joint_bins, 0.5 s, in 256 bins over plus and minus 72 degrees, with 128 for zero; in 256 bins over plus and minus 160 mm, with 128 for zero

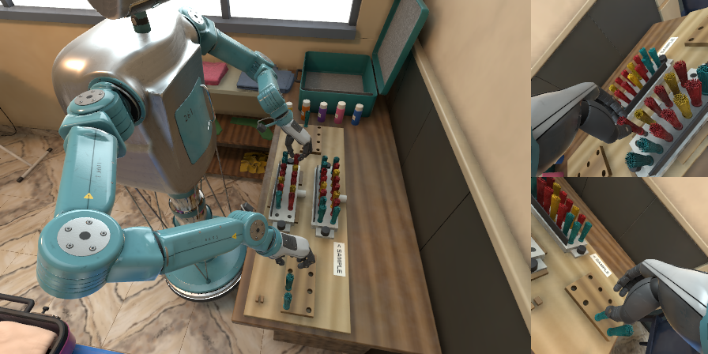R joints 98 69 -124 114 42 -35 60, 458 -317 947, 0 0 -100, 98 22 0, 31, tips 15 24 124, 21 70 125, 4 70 125. L joints 50 32 -71 118 21 -84 64, 434 80 944, 0 0 -100, -98 19 0, 13, tips 15 -31 124, 21 -59 125, 4 -59 125. Torso joints 388. Base. Camera 454 -644 1628, -12 66 -74, 98 17 -1

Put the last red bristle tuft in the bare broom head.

124 130 129 123 129 134 122 82 128 128 128 128 128 128 128 128 128 128 128 128 128 128 128 128 0 128 128 128 128 128 128 128 128 128 128 128 128 128
